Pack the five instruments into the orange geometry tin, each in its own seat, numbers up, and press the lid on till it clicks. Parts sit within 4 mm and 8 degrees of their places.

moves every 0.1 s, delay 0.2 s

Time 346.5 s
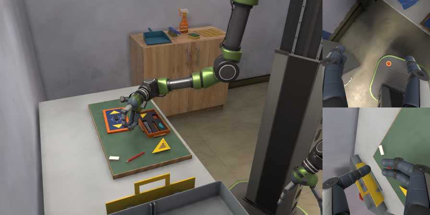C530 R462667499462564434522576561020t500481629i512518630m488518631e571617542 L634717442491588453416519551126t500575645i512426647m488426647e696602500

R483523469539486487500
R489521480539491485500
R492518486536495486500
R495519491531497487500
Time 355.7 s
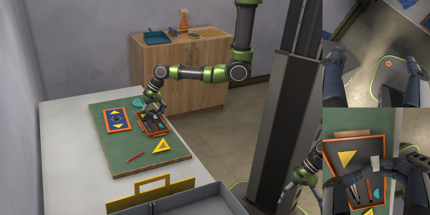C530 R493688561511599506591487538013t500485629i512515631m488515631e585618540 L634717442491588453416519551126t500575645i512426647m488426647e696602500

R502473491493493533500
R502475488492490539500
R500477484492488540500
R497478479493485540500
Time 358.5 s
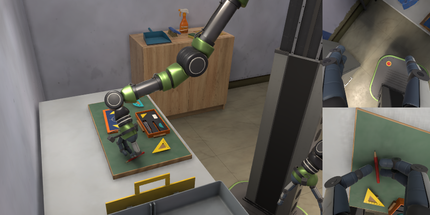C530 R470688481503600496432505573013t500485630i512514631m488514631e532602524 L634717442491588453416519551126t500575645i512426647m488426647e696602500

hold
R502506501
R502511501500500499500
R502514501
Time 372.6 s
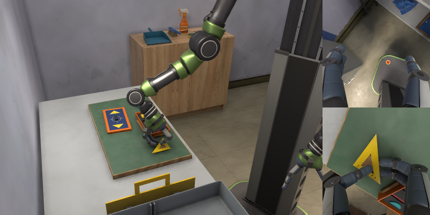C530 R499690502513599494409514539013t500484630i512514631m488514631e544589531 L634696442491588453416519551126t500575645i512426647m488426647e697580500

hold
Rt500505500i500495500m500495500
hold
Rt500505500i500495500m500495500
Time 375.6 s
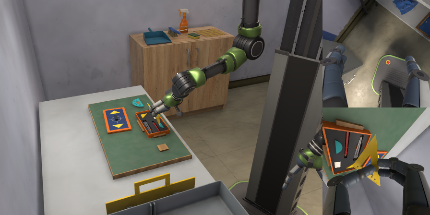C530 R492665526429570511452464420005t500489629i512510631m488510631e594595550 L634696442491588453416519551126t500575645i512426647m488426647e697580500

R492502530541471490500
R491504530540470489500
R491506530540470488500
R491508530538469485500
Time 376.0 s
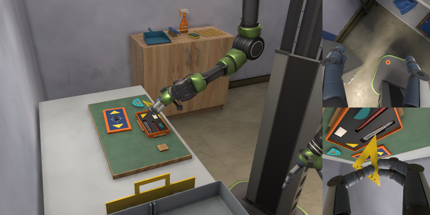C530 R490665536431570519484512402005t500489629i512510631m488510631e593595550 L634696442491588453416519551126t500575645i512426647m488426647e697580500

R492510529536469482500
R492513529531468478500
R492516528526468473500
R493518526517471470500
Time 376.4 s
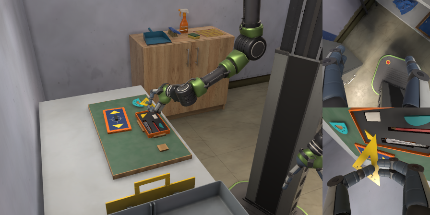C530 R486667547435571527524553419005t500489629i512510631m488510631e596595549 L634696442491588453416519551126t500575645i512426647m488426647e697580500

R493518522509475468500
R494516516501480471500
R494513512496484475500
R494511508494488479500
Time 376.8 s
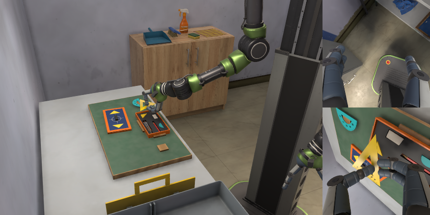C530 R484674556453585525567552448005t500489629i512510631m488510631e597595544 L634696442491588453416519551126t500575645i512426647m488426647e697580500

R495511506493491481500
R497513504492493482500
R498515503492495483500
R498516502493496487500
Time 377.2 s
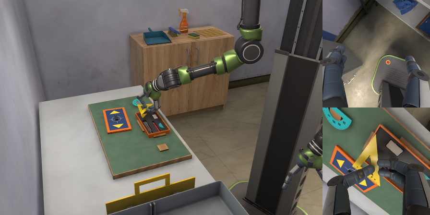C530 R483679559475596514586528458005t500489629i512510631m488510631e591596541 L634696442491588453416519551126t500575645i512426647m488426647e697580500

R499516501495498491500
R500512500497499494500
hold
hold
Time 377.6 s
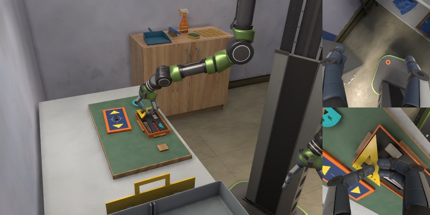C530 R482684560491599505591510461005t500489629i512510631m488510631e582597542 L634696442491588453416519551126t500575645i512426647m488426647e697580500

hold
hold
R501503500500500502500
R501507500500500504500
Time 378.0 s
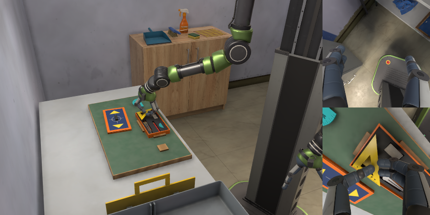C530 R482686560494600503592507461005t500489629i512510631m488510631e580597542 L634696442491588453416519551126t500575645i512426647m488426647e697580500

R501509500
R501507500
R501504500
hold
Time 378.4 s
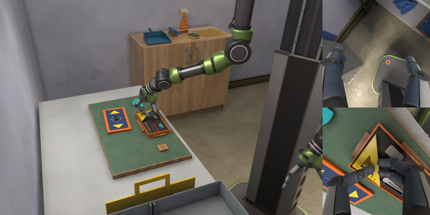C530 R482688560491600503592510461005t500489629i512510631m488510631e581597542 L634696442491588453416519551126t500575645i512426647m488426647e697580500

R501500500
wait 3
R501500499t500503498i500498499
Rt500501500i500499500m500499500
Rt500499500i500501500m500501500
Rt500498500i500502500m500502500
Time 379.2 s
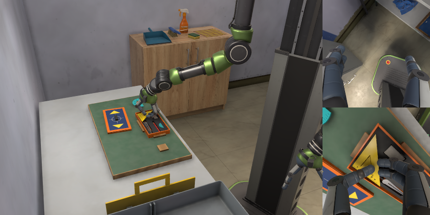C530 R483689560490599503591510461005t500489629i512510631m488510631e581597542 L634696442491588453416519551126t500575645i512426647m488426647e697580500

hold
Ri500502500m500502500
R500497500
R500489500501500501500
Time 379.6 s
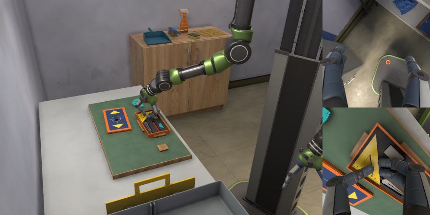C530 R483689560490599503591510461008t500487629i512512631m488512631e581597542 L634696442491588453416519551126t500575645i512426647m488426647e697580500

R501479500502500503500t500496500i500504499m500504499
R502474500506501510500
R503473500510502516500i500503500
R503477500512502520500m500502500
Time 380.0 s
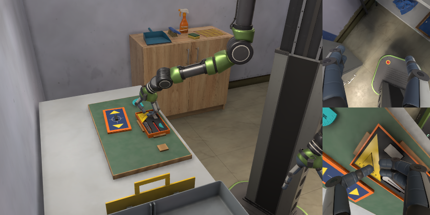C530 R483685560488599505591513461012t500485629i512514631m488514631e583597541 L634696442491588453416519551126t500575645i512426647m488426647e697580500

R502480500512502521500
R501483500511502521500
R500484500511503522500
R500481502512505526500
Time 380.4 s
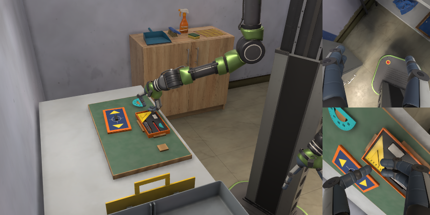C530 R483677560467593519584538462017t500483629i512516631m488516630e593596541 L634696442491588453416519551126t500575645i512426647m488426647e697580500

R498474504513508530500
R494463510506514529500
R490454517496521525500
R488458522487526519500
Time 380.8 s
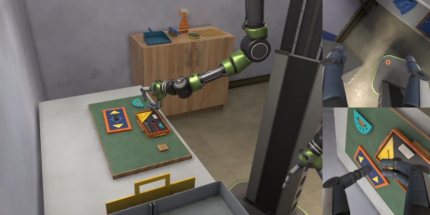C530 R483670562444576534566566463017t500483629i512516631m488517630e599595543 L634696442491588453416519551126t500575645i512426647m488426647e697580500

R489469524484527516500
R490481522484524513500
R491489519486521511500
R493494514489516508500
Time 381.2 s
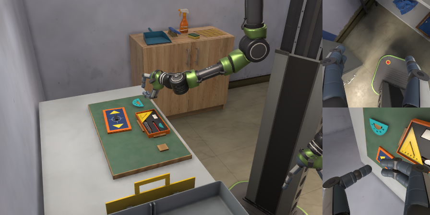C530 R479656569438567542535571439017t500483629i512516631m488517630e598595544 L634696442491588453416519551126t500575645i512426647m488426647e697580500

R495497510492512506500
R498499506
R499499503498504502500
R500500501
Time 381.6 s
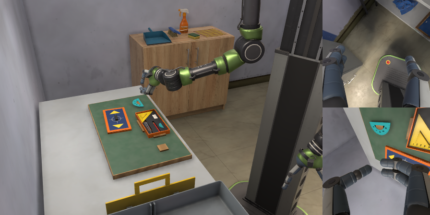C530 R476654574440566545516565425017t500483629i512516631m488517630e593596543 L634696442491588453416519551126t500575645i512426647m488426647e697580500

hold
hold
R500502500 L500502499
R501508500e500508500 L500508499e499508501
R501516500e501517500 L500516500e500517500
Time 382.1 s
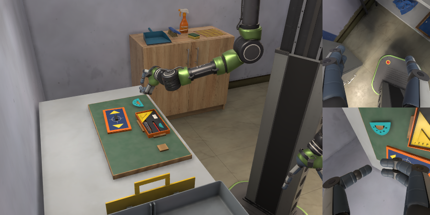C530 R476654575440566545514564424017t500483629i512516631m488517630e591596543 L634696442491588453416519551126t500575645i512426647m488426647e697580500

R501523500e501524500 L501523500e501524500
R500524500e501526500 L501524500e501525501
R500520500e501522500 L501520500e500521501
hold
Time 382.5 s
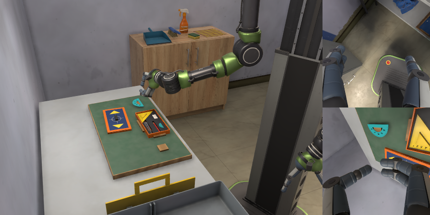C530 R476659575440566545514564425017t500483629i512516631m488517630e591600543 L634700442491588453416519551126t500575645i512426647m488426647e696585500

hold
hold
R500500500499500500500
R499500502494500503500
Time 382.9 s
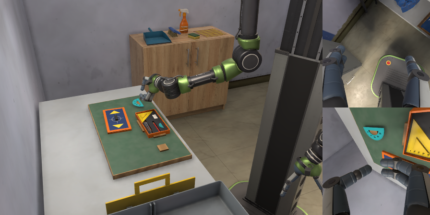C530 R476664575440566545514564425017t500483629i512516631m488517630e592606543 L634705442491588453416519551126t500575645i512426647m488426647e696590500

R498500506488501507500
R497501512479504512500
R495503517472508516500
R492508522468516516500
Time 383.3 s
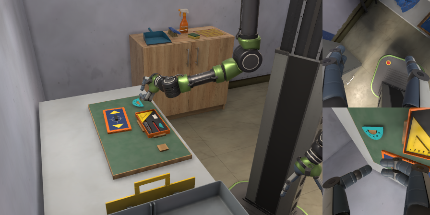C530 R476664576438567541512560421017t500483629i512516631m488517630e592606542 L634705442491588453416519551126t500575645i512426647m488426647e696590501

R489514526467523511500
R487520526469527498500
R487523523472526483500
R489524517476522470500
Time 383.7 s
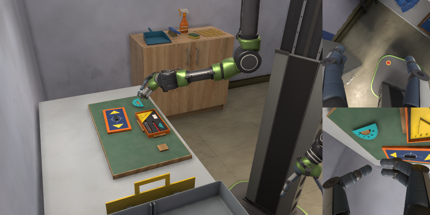C530 R473667582432567528489529405017t500483629i512516631m488517630e590606541 L634705442491588453416519551126t500575645i512426647m488426647e696590501

R491523511479516464500
R493522507482511463500
R495520504485508465500
R497518503488505471500
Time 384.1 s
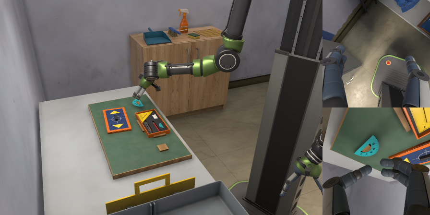C530 R470676589460589521467507406017t500483629i512516631m488517630e568606544 L634705442491588453416519551126t500575645i512426647m488426647e696590501

R498517502491504478500
R500516501495502486500
R501514500
R501509500499500497500
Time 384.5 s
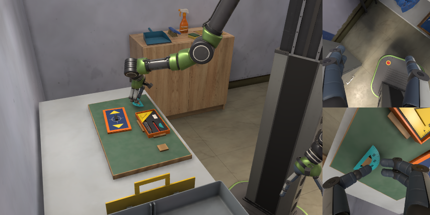C530 R469683590495600507462505408017t500483629i512516631m488517630e543598551 L634705442491588453416519551126t500575645i512426647m488426647e696590501

hold
hold
hold
hold
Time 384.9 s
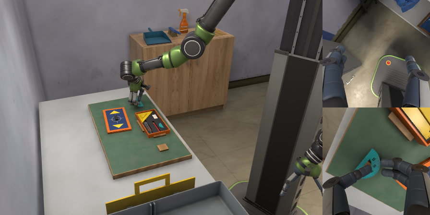C530 R469687591502600505461505408017t500483629i512516631m488517630e536595553 L634705442491588453416519551126t500575645i512426647m488426647e696590501

R501504499503500499500
R501509499504500499500
R501512499504500499500
R501510500
R502506499
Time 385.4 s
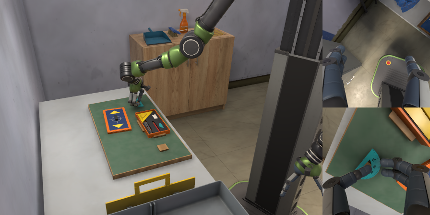C530 R469689590503600507461508408017t500483629i512516631m488517630e535594553 L634705442491588453416519551126t500575645i512426647m488426647e696590501

hold
R501500499
Rt500504500i500496500m500496500
Rt500505500i500495500m500495500
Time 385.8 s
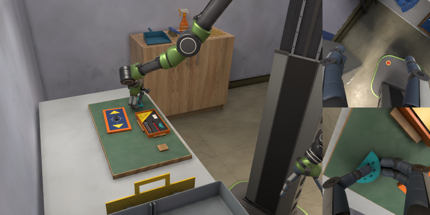C530 R469692591504600509461510408017t500483629i512516631m488517630e532592553 L634705442491588453416519551126t500575645i512426647m488426647e696590501

Ri500495500
Rm500498500
Rt500502499i500498498m500499499
Rt500503498i500497497m500498498
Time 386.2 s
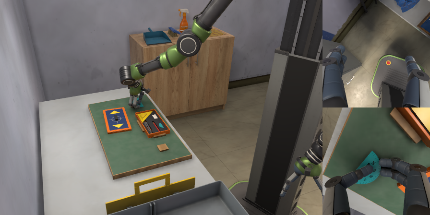C530 R469692590504600509461510408011t500485629i512513632m488514631e532592553 L634705442491588453416519551126t500575645i512426647m488426647e696590501

hold
R501500500t500504498i500496498m500497499
hold
hold
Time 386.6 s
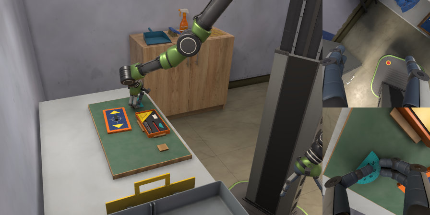C530 R469692590504600509461510408011t500485629i512513631m488514630e532592553 L634705442491588453416519551126t500575645i512426647m488426647e696590501

R501489500
R501478499501500502500
R503469496506500509500
R507466492512499517500
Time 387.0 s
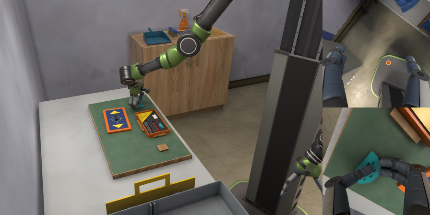C530 R469691590504600509461510408011t500485629i512513631m488514631e533593553 L634705442491588453416519551126t500575645i512426647m488426647e696590501

R511467487519498526500
R514467482525498534500
R519468473526498539500
R523468462524497541500
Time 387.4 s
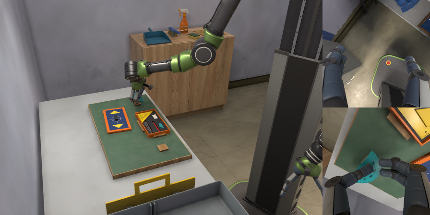C530 R470681589487597520460514409011t500485629i512513631m488513631e551602547 L634705442491588453416519551126t500575645i512426647m488426647e696590501

R529470450515496534500
R534474441505495524500 L500500500
R537482435495494514500
R538492432490494508500
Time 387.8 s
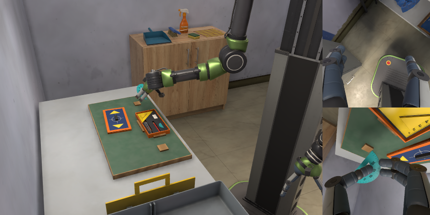C530 R476669577448574543455520413011t500485629i512513631m488513631e580606542 L634705442491588453416519551126t500575645i512426647m488426647e696590501

R538503431486493503500
R538513432483493499500
R534521439481495488500
R527527449479496474500
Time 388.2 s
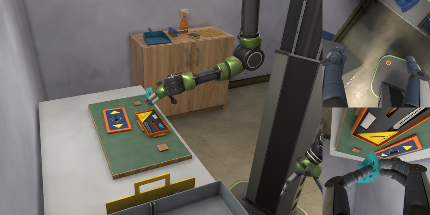C530 R489665555436569534459507409011t500485629i512513631m488513631e595605547 L634706442491588453416519551126t500575645i512426647m488426647e696590501

R518528462481498463500
R510527474483499459500
R504525484487499461500
R500523491490499466500
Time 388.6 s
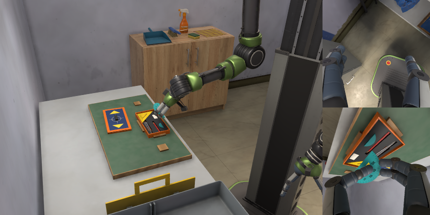C530 R499674536453587514463495407011t500485629i512513631m488513631e594605548 L634705442491588453416519551126t500575645i512426647m488426647e696590501

R500521495493500473500
R500519498495500481500
R501514499497500489500
hold
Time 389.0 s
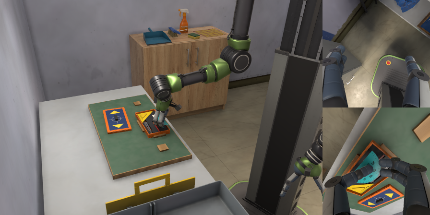C530 R501682531493600502462499407011t500485629i512513631m488513631e578606541 L634706442491588453416519551126t500575645i512426647m488426647e696590501

hold
hold
R500500500
R499503501501500501500
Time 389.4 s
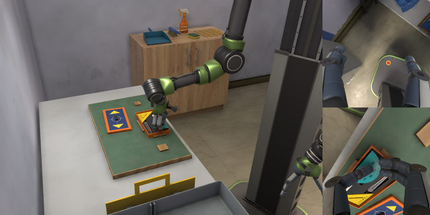C530 R501686531503600499462500407011t500485629i512513631m488513631e572606539 L634706442491588453416519551126t500575645i512426647m488426647e696590501

R499505501
R499506501
R500505501500500501500
R500503500
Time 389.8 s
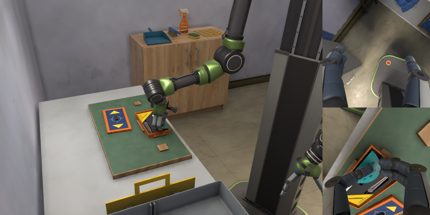C530 R501687531502600500462500407011t500485629i512513631m488513631e572606539 L634706442491588453416519551126t500575645i512426647m488426647e696590501

hold
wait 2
R501500499
Rt500503499i500498500
Rt500501500i500499500m500499500
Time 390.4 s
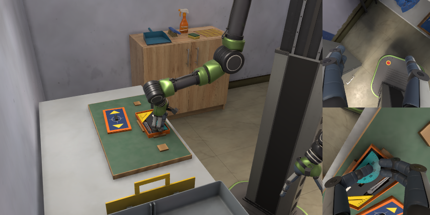C530 R501688531501600500462500407011t500485629i512513631m488513631e572606539 L634706442491588453416519551126t500575645i512426647m488426647e696590501

Rt500499500i500501500m500501500
Rt500498500i500502500m500502500
hold
Rt500499500
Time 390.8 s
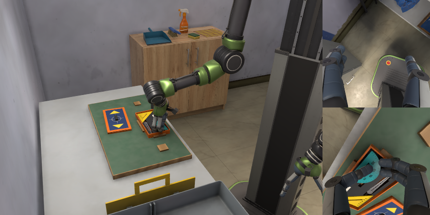C530 R501688531501600500462500407011t500485630i512513631m488513631e572606539 L634706442491588453416519551126t500575645i512426647m488426647e696590501

R500498500i500502500
R500489500501501503500
R500478500502503508500t500497500i500506501m500504500
R499471501503507518500i500505500
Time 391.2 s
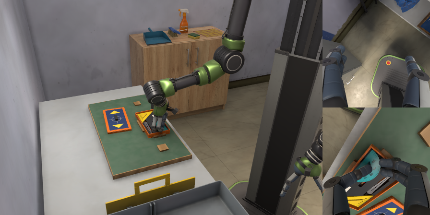C530 R501688531501600500462500407014t500483630i512514631m488515631e572606539 L634706442491588453416519551126t500575645i512426647m488426647e696590501

R498470502504512529500t500497500
R495472503504519537500
R492475504501525539500
R488478506495530538500
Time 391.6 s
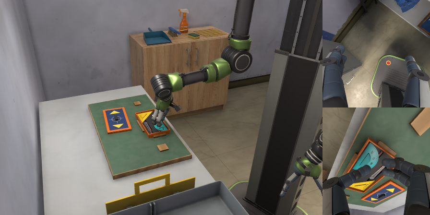C530 R500679532478598505454494411022t500480630i512519631m488519631e581606542 L634706442491588453416519551126t500575645i512426647m488426647e696590501

R484481508490534535500
R481483509484537530500i500499500
R478485510479538526500
R477487510474538521500
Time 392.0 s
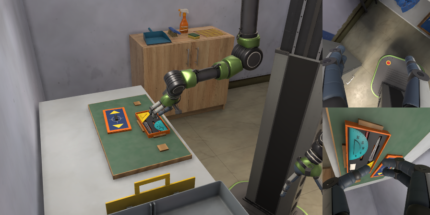C530 R494671534442580515434464433023t500480630i512520631m488519631e593606547 L634706442491588453416519551126t500575645i512426647m488426647e696590501

R476489511471538518500
R476491511469538515500
R476493511467537514500
R476494511467536514500
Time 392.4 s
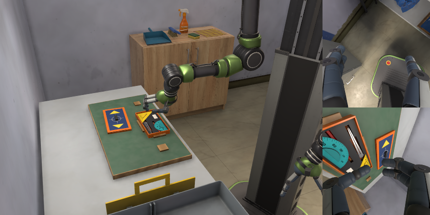C530 R486667537431569521427434482022t500480630i512519631m488519631e594605546 L634706442491588453416519551126t500575645i512426647m488426647e696590501

R475495511466536514500
R475497511466536514500
R475498511466536514500
R476500511466535514500
